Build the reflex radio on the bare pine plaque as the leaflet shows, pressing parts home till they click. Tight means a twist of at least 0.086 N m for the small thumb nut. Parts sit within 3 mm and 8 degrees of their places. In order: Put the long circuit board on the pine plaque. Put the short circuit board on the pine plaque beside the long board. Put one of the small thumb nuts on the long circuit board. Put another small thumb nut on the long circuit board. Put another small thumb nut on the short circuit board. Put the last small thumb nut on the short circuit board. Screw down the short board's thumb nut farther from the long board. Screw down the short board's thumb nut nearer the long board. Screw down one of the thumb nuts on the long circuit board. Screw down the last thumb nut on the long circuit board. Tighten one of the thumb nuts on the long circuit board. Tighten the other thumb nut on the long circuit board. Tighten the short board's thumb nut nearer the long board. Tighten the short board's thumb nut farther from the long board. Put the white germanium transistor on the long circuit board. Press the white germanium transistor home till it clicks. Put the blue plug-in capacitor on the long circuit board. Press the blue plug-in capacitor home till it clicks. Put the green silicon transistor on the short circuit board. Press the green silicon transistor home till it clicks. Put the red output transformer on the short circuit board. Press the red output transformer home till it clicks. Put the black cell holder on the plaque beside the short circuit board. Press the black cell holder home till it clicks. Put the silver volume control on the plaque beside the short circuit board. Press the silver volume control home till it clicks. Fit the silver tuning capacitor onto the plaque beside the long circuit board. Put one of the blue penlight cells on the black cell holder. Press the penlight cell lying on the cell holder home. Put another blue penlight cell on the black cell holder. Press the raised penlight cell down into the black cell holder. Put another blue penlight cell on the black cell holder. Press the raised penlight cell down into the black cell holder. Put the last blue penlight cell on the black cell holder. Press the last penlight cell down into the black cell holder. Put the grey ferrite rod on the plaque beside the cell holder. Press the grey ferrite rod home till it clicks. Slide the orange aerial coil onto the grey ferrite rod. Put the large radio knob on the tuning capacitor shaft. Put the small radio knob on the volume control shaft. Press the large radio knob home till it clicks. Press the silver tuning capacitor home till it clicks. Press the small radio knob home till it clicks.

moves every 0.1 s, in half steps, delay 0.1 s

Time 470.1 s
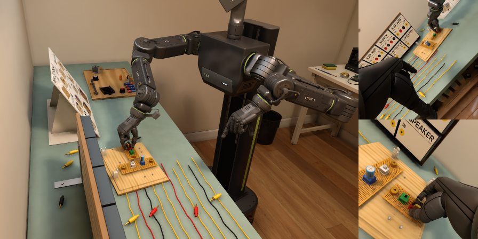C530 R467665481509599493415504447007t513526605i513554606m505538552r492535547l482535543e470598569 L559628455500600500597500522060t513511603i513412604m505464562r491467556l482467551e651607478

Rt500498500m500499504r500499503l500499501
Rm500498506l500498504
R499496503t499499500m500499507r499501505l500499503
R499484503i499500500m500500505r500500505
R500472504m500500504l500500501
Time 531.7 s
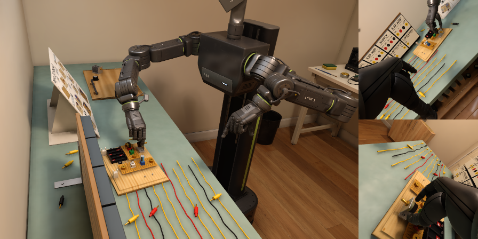C530 R477658483502600496547495412017t513518605i513560605m505537559r491535551l482533547e465608578 L559628455500600500597500522060t513511603i513412604m505464562r491467556l482467551e651607478

Rm500500502r500500502l501500501
Rl501500501
Rr500500502l501500501
Rl500500501
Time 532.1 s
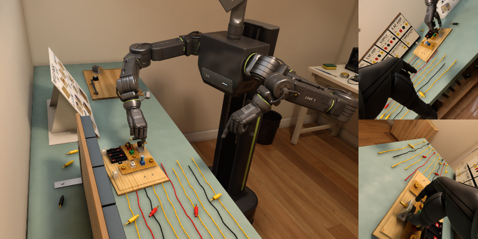C530 R477656482500600500547500412017t513518605i513560605m505537562r491535554l482533549e466605576 L559628455500600500597500522060t513511603i513412604m505464562r491467556l482467551e651607478

hold
Rl500500501
Rr500499501
Rt500503500i500497500
Rt500506500i500495500
Ri500495500
Rt500505500i500494500
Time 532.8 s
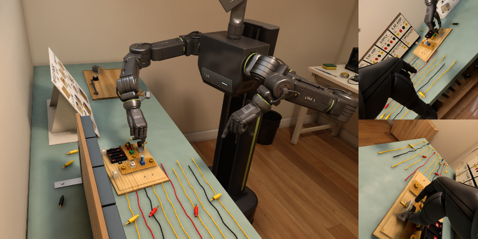C530 R477656482500600500547500412012t513522605i513556606m505537562r491534555l482533550e466605576 L559628455500600500597500522060t513511603i513412604m505464562r491467556l482467551e651607478

Rt500504500i500494500
Rt499505500i500494500
Rt500505500i501494500
Rt500505500
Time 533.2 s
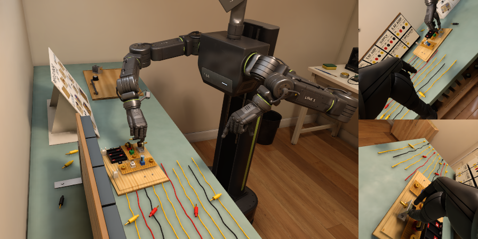C530 R477656482500600500547500412002t513528605i513549606m505537562r491533555l482533550e466605576 L559628455500600500597500522060t513511603i513412604m505464562r491467556l482467551e651607478

Rt500506498i501493498
Rt502519493i503481492m500500498r500500498l501500498
Rt500501500i500501500m500500501r501500500l501499500
R503504501m500500501
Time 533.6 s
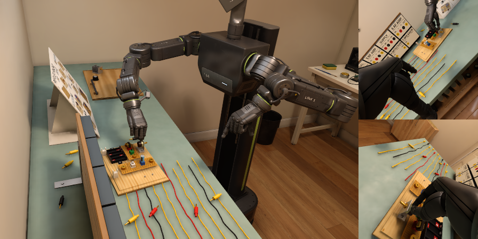C530 R477656482500600500547500412000t513534603i515542604m505537561r491533555l482533549e466605576 L559628455500600500597500522060t513511603i513412604m505464562r491467556l482467551e651607478

R503508501500502500500r500500501l500500501
R503516501
R501520502
R502524504
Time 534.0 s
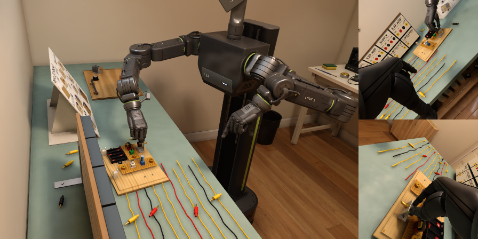C530 R477657482500600500546500411000t513532604i514547605m505537563r492533555l482533550e467606575 L559628455500600500597500522060t513511603i513412604m505464562r491467556l482467551e651607478

R502528504i499500500
R500530504
R499528503
R497514504
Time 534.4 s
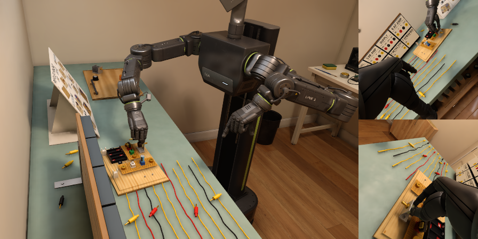C530 R478658482500600500546500411000t511531604i513547605m505537563r492533555l482533550e467607575 L560628455500600500597500522060t513511603i513412604m505464562r491467556l482467551e650607478

R499500503
R499486503
R499474503t502501500
R500474504
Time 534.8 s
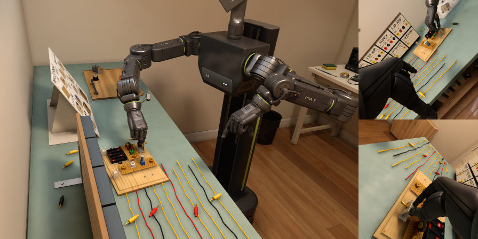C530 R477657482500600501546501411000t512531605i513547605m505537563r492533555l482533550e467606575 L559629455500600500597500522060t513511603i513412604m505464562r491467556l482467551e650607478

hold
hold
Rt499500500
hold
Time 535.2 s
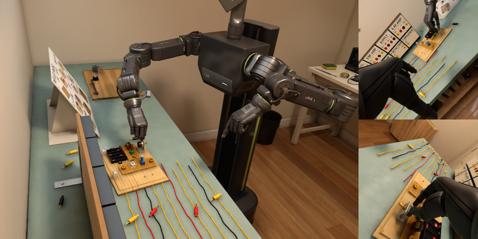C530 R477655482500600501546500411000t513532604i513547605m505537563r492533555l482533550e466605576 L559628455500600500597500523060t513511603i513412604m505464562r491467556l482467551e651607478

R501498502
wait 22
R499484503
R499472503
R500472504
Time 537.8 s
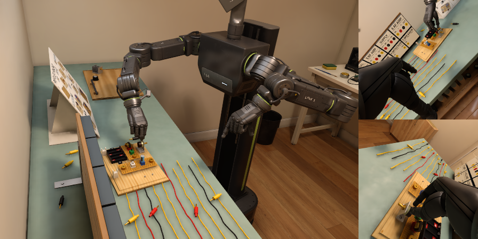C530 R477653482500600500546500411000t512532604i513547605m505537563r492533555l482533550e466604576 L559628455500600500597500522060t513511603i513412604m505464562r491467556l482467551e651607478

R502482504
hold
hold
hold
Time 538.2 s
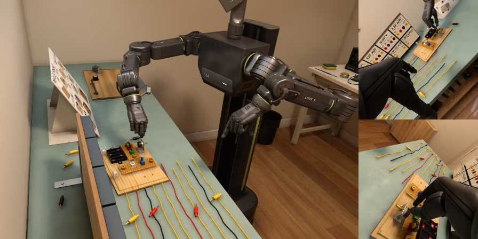C530 R477651482500600501546501411000t512532604i513547605m505537563r492533555l482533550e466603576 L559628455500600500597500522060t513511603i513412604m505464562r491467556l482467551e651607478

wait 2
Rt500496501i500506501m500500503
Rt500483503i501520503m499504519
Rt500468501i503533501m498520535
Rt500464498i506535498m498546538
Rt500472496i505524496m499545525
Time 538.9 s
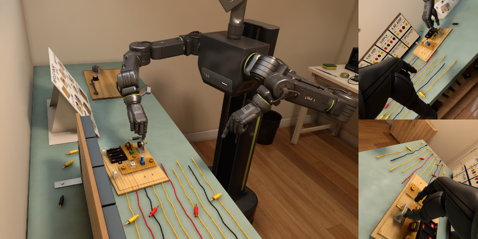C530 R477651482500600501546500411022t512517607i514565608m505540581r492533555l482533550e466603576 L559628455500600500597500522060t513511603i513412604m505464562r491467556l482467551e651607478

Ri504512497m502534508
Rm502516500
hold
hold
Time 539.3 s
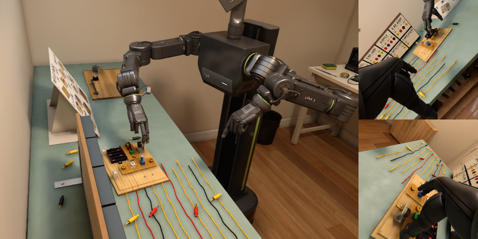C530 R478651482500600501546500411080t512490603i520589604m504586606r492533555l482533550e466603576 L559628455500600500597500522060t513511603i513412604m505464562r491467556l482467551e651607478

hold
R492476524498508501500t500504501i500497501m500499500e485476523
R480456550498516501500t500511501i500492501m500494500
R460456591500530500500t500514501i500487501m500488500
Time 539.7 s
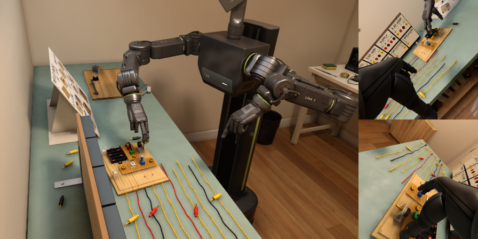C530 R477649483500600500544500410080t512491604i520587605m505589605r492533555l482533550e466602576 L559629455500600500597500522060t513511603i513412604m505464562r491467556l482467551e651607478

R446470627500544500500t500507501i500489500m500488500
R436486652499554498500t500505500i500497500m500494500e452464662
R434496664499558498500t500503500i500498500m500495500e465470673
R433500667501558497500t501515499i500495500m500495499r500500499e481474674
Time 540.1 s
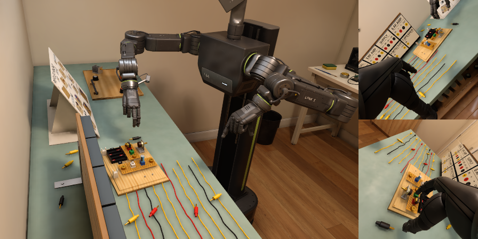C530 R468645502499600500523500403062t512502605i520576606m505577605r492533555l482533550e458596595 L559628455500600500597500522060t513511603i513412604m505464562r491467556l482467551e651607478

R431502668501558497500t500501500i500499500m500498500r500501500
R431502668502558499500t501512499i500495500m500493499
R431502668502560499500t500494500i500501500m500501500
R431502668502560499500
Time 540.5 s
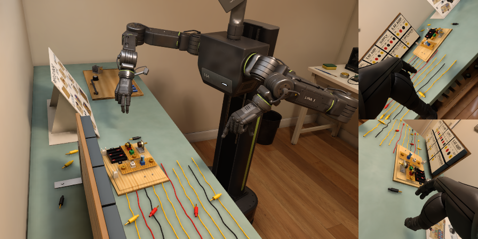C530 R456645531500600499487499401047t513512604i520572606m505571605r492534555l482533550e456593629 L559628455500600500597500522060t513511603i513412604m505464562r491467556l482467551e651607478

R429502669502560499500
R429502669502560499500e558512641
R429502669502560499500e568510634
R429502669503560501500
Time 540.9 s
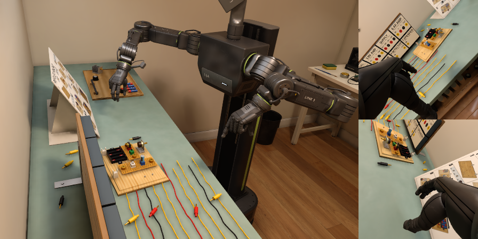C530 R446645553500600499460499408056t513505604i520574606m505574605r492534555l482533550e462595647 L559628455500600500597500522060t513511603i513412604m505464562r491467556l482467551e651607478

R429504669503560501500
R429504669503560501500
R429502669502560499500
R429502669502560499500
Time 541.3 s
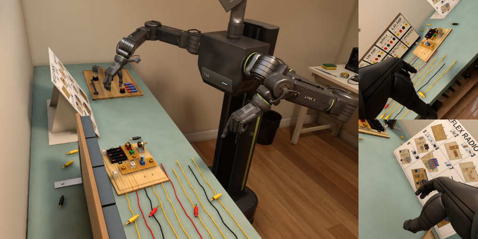C530 R435646579500600499433499426057t513505604i520574606m505574605r492534555l482533550e474597666 L559628455500600500597500522060t513511603i513412604m505464562r491467556l482467551e651607478

R430502670502560499500
R430502670503560501500e573514553
R430502670503560501500e564518544
R430502670503560501500
